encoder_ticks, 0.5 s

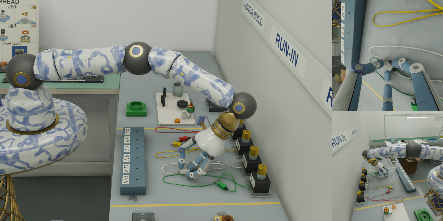R joints 15 76 -50 46 35 101 -21, 474 -293 22, -50 18 -85, 74 -43 -52, 21, tips 0 -18 146, 16 9 146, -16 9 146. Torso joints 506. Base. Camera 87 -1161 734, 30 82 -48, 95 -32 4
2217,2913,1475,2574,2448,3202,1812,21,0,-18,146,16,9,146,-16,9,146,506,0,0,2048

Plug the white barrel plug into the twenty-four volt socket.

2218,2915,1477,2571,2449,3201,1815,12,0,-14,147,12,7,146,-12,6,147,506,0,0,2048
